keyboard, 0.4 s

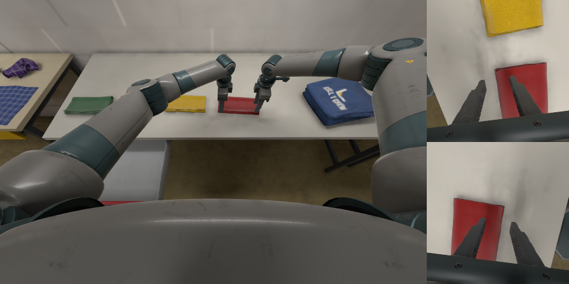R 243 656 574, 0 100 7, -6 7 -100, 51. L 46 659 581, -1 100 6, 7 -6 100, 50. Base. Head 0 62. Camera 1547, 0 89 47, 100 0 0

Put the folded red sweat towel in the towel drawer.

R> d1 f1 w4 L> d6 f3 w6
